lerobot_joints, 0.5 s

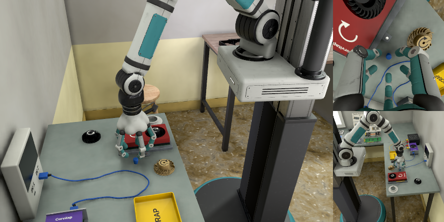R joints -25 41 112 0 27 -53, 497 201 63, 0 0 -100, 20 98 -1, 62, tips 0 -39 147, 37 -12 147, 23 32 146, -23 31 147, -37 -12 147. Torso joints 753. Base. Camera 448 994 686, -6 -85 -52, -100 7 0
{"j1.pos": -24.6, "j2.pos": 41.3, "j3.pos": 111.8, "j4.pos": -0.2, "j5.pos": 27.1, "j6.pos": -53.5, "grip.pos": 39, "thumb_x.pos": 0.0, "thumb_y.pos": -38.7, "thumb_z.pos": 146.5, "index_x.pos": 37.1, "index_y.pos": -12.1, "index_z.pos": 146.6, "middle_x.pos": 23.2, "middle_y.pos": 31.6, "middle_z.pos": 146.5, "ring_x.pos": -22.7, "ring_y.pos": 31.5, "ring_z.pos": 146.6, "little_x.pos": -36.9, "little_y.pos": -12.0, "little_z.pos": 146.9, "t1.pos": 752.5, "forward.pos": 0.0, "left.pos": 0.0, "turn_left.pos": 0.0}

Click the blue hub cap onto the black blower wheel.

{"j1.pos": -24.6, "j2.pos": 43.5, "j3.pos": 111.0, "j4.pos": 0.2, "j5.pos": 25.4, "j6.pos": -53.8, "grip.pos": 37, "thumb_x.pos": 0.0, "thumb_y.pos": -35.7, "thumb_z.pos": 146.5, "index_x.pos": 34.1, "index_y.pos": -11.0, "index_z.pos": 146.6, "middle_x.pos": 21.2, "middle_y.pos": 29.6, "middle_z.pos": 146.5, "ring_x.pos": -20.7, "ring_y.pos": 28.5, "ring_z.pos": 146.6, "little_x.pos": -32.9, "little_y.pos": -11.0, "little_z.pos": 146.9, "t1.pos": 752.5, "forward.pos": 0.0, "left.pos": 0.0, "turn_left.pos": 0.0}
